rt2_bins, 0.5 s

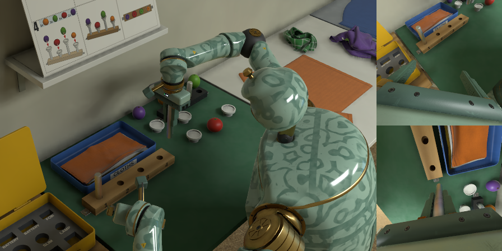R 482 -289 142, -1 -1 -100, 88 -47 0, 19. L 469 121 134, 34 -65 -68, -94 -22 -26, 110. Base. Camera 172 1055 1172, 15 -78 -60, -97 -24 7

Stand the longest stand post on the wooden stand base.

0 155 195 118 128 128 128 255 128 128 128 128 128 128 0 128 128 128
